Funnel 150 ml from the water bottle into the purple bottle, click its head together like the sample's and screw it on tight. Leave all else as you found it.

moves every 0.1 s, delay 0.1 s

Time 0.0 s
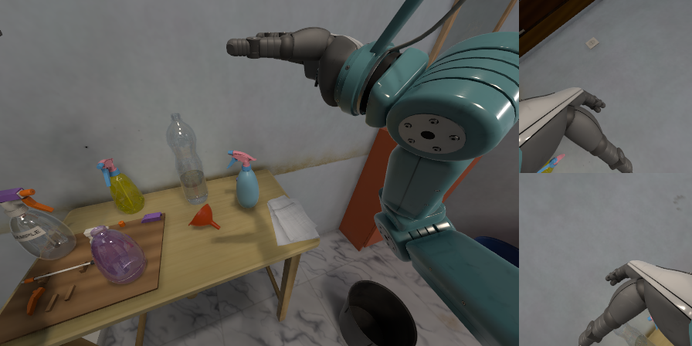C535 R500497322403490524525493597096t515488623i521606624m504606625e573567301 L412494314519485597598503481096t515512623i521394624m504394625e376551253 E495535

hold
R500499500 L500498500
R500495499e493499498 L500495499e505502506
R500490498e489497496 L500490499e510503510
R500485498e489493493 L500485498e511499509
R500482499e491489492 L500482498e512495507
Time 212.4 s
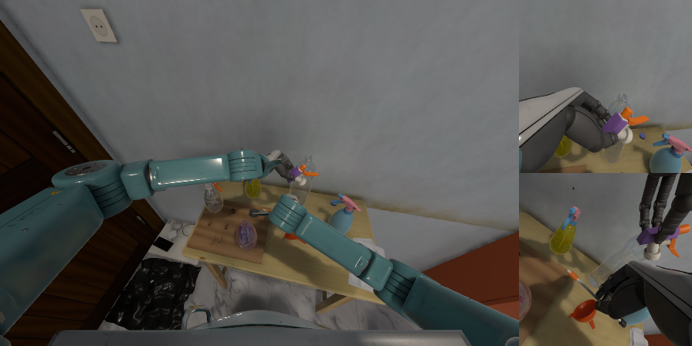C546 R524636327500600500539500592000t515538624i523554625m507553625e576605268 L527603348569572500501499400017t514472624i521440625m503439626e425565300 E500546

hold
hold
hold
hold
hold
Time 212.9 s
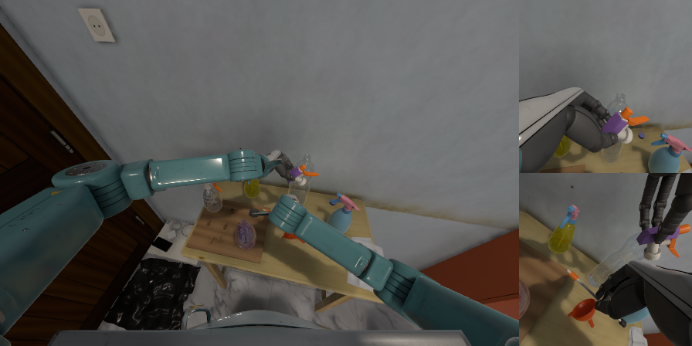C546 R522634330500600500539500592000t515538624i523554625m507553625e573603270 L525602352569572499500499400017t513472624i521440625m503439626e423563304 E500546

R500501500 L500501500e500506498
R500506500e491514490 L500507500e502529492
R500515500e483528481 L500515500e505553486
R499523499e479536477 L500523500e509564482
R500527500e479535478 L500527501e512563481
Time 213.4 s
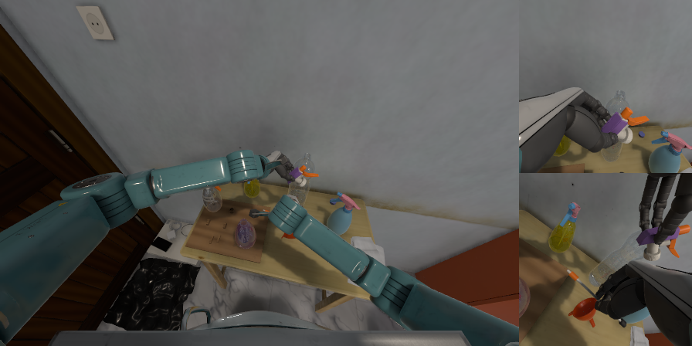C546 R522636330500600500539500592000t515538624i523554625m507553625e570607266 L526603351569572499500499400017t513472624i521440625m503439626e423573301 E500546

R500526500e481532481 L500526500e513556483
R501523500e482530483 L500523500e513550484
R500520500e480528484 L500520500e515547485
R500515500e478527486 L500515500e517543487
Re479517487 Le516531488
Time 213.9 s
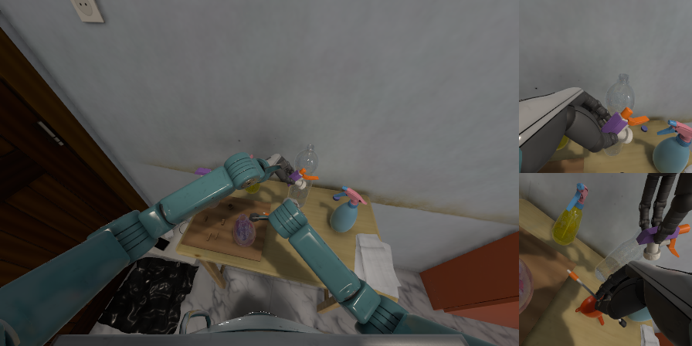C546 R522637326500600500539500592000t515538624i523554625m507553625e560612252 L526604347569572499500499400017t513472624i521440625m503439626e431590288 E500546

hold
hold
Lt501480494m501508497
hold
hold
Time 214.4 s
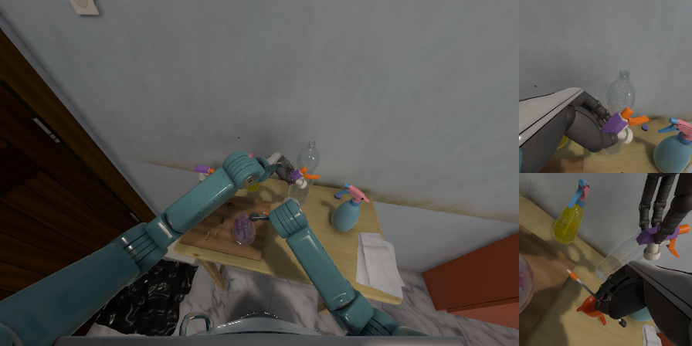C546 R521635327500600500539500592000t515538624i523554625m507553625e554613250 L525602348569572499500499400017t513472624i521440625m503439626e434594286 E500546

hold
hold
hold
R500501498503501505500 L499500497502505501500
R499502496505501510500e513504485 L498500494505510503500
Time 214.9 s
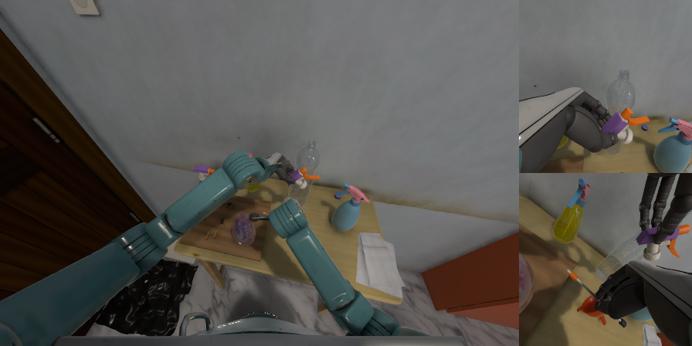C546 R524635325500600500539500592000t515538624i523554625m507553625e557613248 L528602346569572499500499400017t513472624i521440625m503439626e437593284 E500546

R499505493508501516500 L496499490509516504500
R499506491511502521500 L496499487511521506500
R499507489513502525500 L495499486513525507500
R498507489514502527500 L495499484513527507500
R498508489514502528500 L494500484513527507500
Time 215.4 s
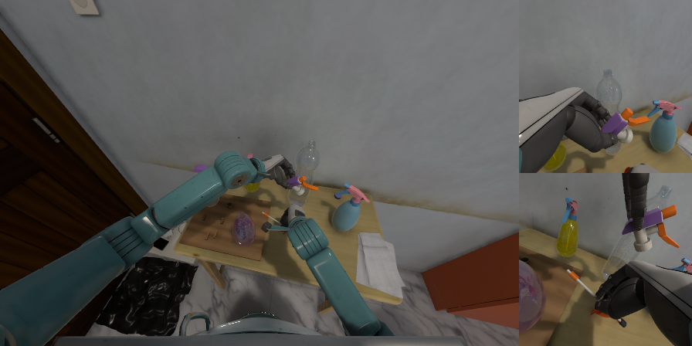C546 R522637322470594516542498591000t515538624i523554625m507553625e565614233 L526602341561579492469514406017t513472624i521440625m503439626e428589287 E500546

R497509489514502528500 L494500484514527507500
R497509490515503527500 L495499484514527507500
R496510490515503527500 L495499484514527507500
R496510490515502528500 L495499483514527507500
R496510490515502528500 L495499483513527507500
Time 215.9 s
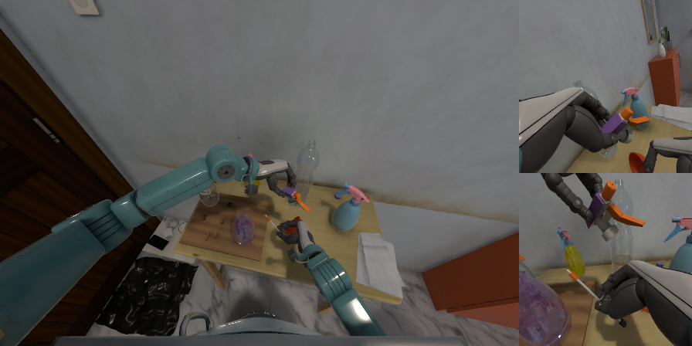C546 R519640317432562539547497588000t515538624i523554625m507553625e572611211 L522602332545589487427527437017t513472624i521440625m503439626e419580291 E500546

R495509490514502527500 L495500483513528508500
R495509490514502526500 L494500483514528508500
R495508492513502523500 L495500482514527507500
R496508494510502519500 L495500482514527507500
R497512496506501512500 L495500482514527508500
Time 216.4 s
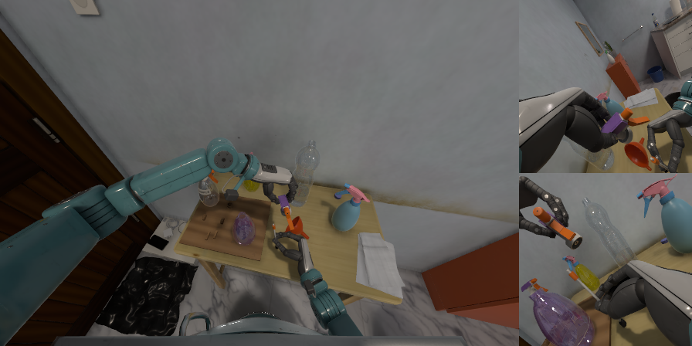C546 R516644313415514551552499586000t515538624i523554625m507553625e567610207 L519602323527596493404526487017t513472624i521440625m503439626e419574295 E500546

R499516498503500506500 L495500482514527508500
R500512500 L495500483513526507500
L495501484512524507500
L496503486510520505500
L497507490507515504500
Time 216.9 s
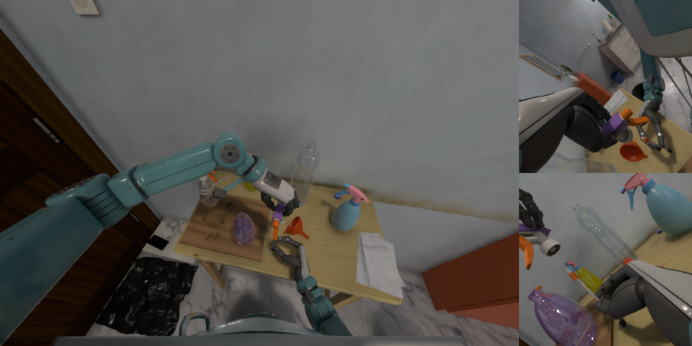C546 R513649313415500553553500585000t515538624i523554625m507553625e562612212 L513603316514599508408510537017t513472624i521440625m503439626e419569300 E500546

Rt502509497 L498515495504508502500
L499520498501503501500
L499515500
L500506500
hold
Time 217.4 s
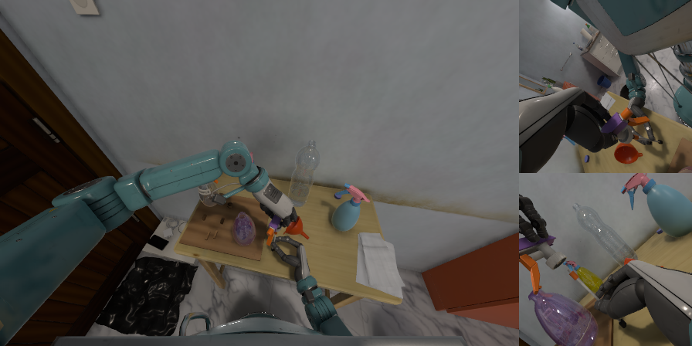C546 R516649312415501552552500585000t516538624i523554625m507553625e565612211 L514609312512599512414504551017t513472624i521440625m503439626e423571298 E500546

hold
hold
hold
Lt503479494m501509496
hold
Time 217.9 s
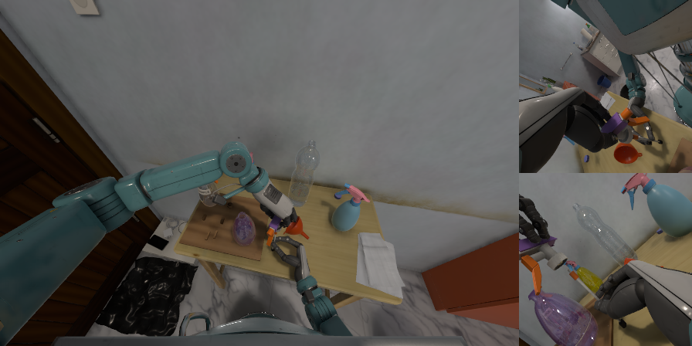C546 R516649312415501552552500585000t516538624i523554625m507553625e565612211 L514610312512599512414504550017t513472624i521440625m503439626e423571298 E500546

hold
R501501500504500498500e494501501 L501504498501501501500
R501502500506500497500t500509497 L502507497501502502500
R501501500505500498500 L501506497500502502500
hold
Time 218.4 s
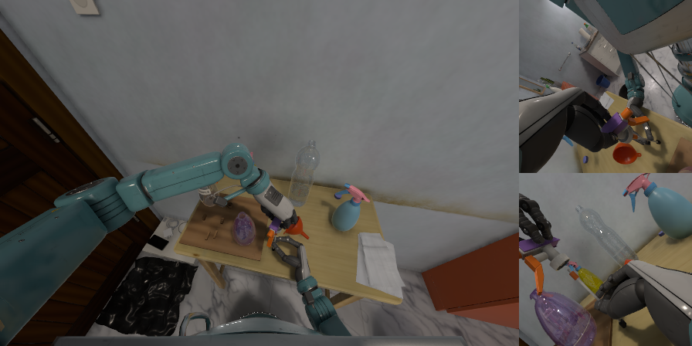C546 R516649312415500552552495585000t516538624i523554625m507553625e563612211 L515611311510599513414502552017t513472624i521440625m504439626e424571298 E500546

hold
hold
hold
hold
hold
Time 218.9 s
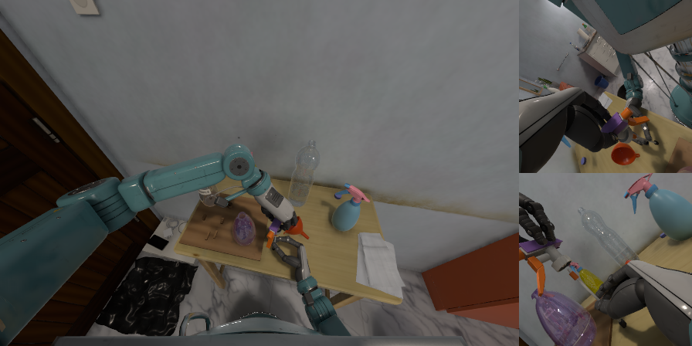C546 R516649312415500552552493585000t516538624i523554625m507553625e563612212 L515611311510599513415502552017t513472624i521440625m504439626e424571298 E500546

L500503499501500500500
L500506498
L500506499501500501500
L500504500
L501502500
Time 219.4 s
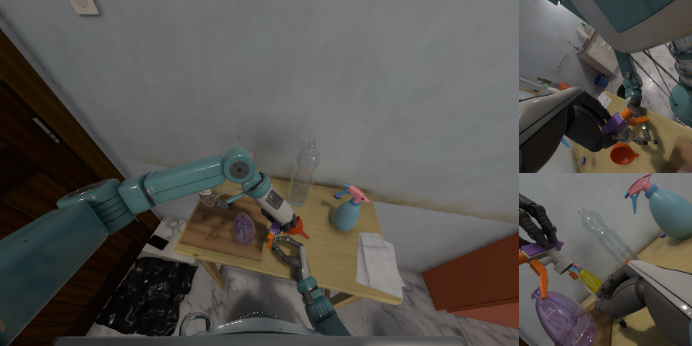C546 R516649312415500552552493585000t516538624i523554625m507553625e563612212 L515613310509599514415501552017t513472624i521440625m504439626e424572298 E500546

L501502500
L500501501
L499501500
hold
L499500499
